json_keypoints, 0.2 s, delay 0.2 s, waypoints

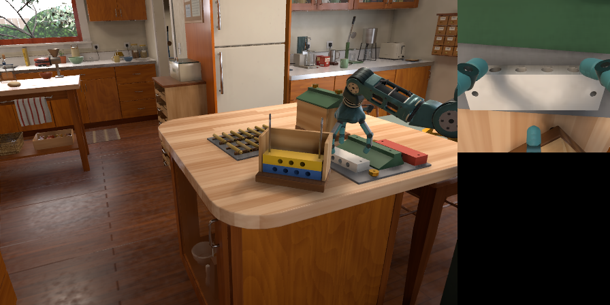R 178 -391 973, 0 0 -100, 43 90 0, 108, tips 0 -63 153, 54 31 152, -54 31 153. Base. Camera 938 431 1377, -34 -87 -37, -92 38 -3
{"arm": {"points": [178.2, -391.6, 1092.8, 150.8, -449.5, 972.7, 205.8, -333.4, 973.0], "thumb": [0.0, -62.6, 152.7], "index": [54.2, 31.3, 152.5], "middle": [-54.0, 31.2, 152.7]}, "base": [0.0, 0.0, 0.000]}

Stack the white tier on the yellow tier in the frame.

{"arm": {"points": [178.3, -391.8, 1084.2, 153.7, -446.7, 964.0, 204.2, -336.4, 964.4], "thumb": [0.0, -58.6, 152.7], "index": [50.2, 29.3, 152.5], "middle": [-50.5, 29.2, 152.7]}}
